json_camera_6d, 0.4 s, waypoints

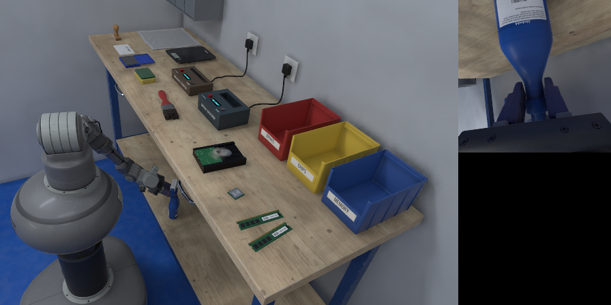R -269 196 1697, 81 46 35, 0 -61 79, 32. Camera 1611, 10 -79 -60
{"arm": {"position": [-0.269, 0.196, 1.697], "rotation": [-0.581, 0.645, 0.497, 0.005, -0.608, 0.794], "gripper": 0.032}}

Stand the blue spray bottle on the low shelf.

{"arm": {"position": [-0.271, 0.201, 1.702], "rotation": [-0.580, 0.645, 0.498, 0.003, -0.609, 0.793], "gripper": 0.000}}
